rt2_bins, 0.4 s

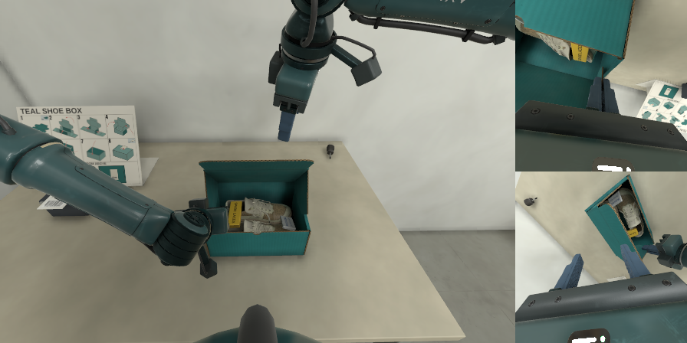R 480 -61 388, 35 3 -94, -88 34 -32, 66. L 454 118 155, 77 3 -64, -7 100 -4, 2. Base. Head 0 39. Camera 115 0 560, 78 0 -63, 0 -100 0

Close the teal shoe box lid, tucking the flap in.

0 137 177 89 106 147 193 103 128 128 128 128 128 128 255 128 128 128 128 128
